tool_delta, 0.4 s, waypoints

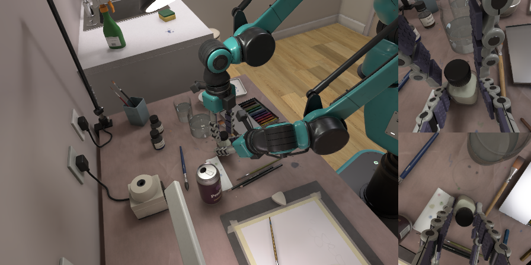R -6 560 580, 0 100 0, 75 0 66, 41. L -4 619 577, -51 64 57, 75 0 67, 44. Camera 1408, -10 69 72, 99 14 0

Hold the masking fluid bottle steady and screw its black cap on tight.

R499500500500500415500 L500500500500500500490
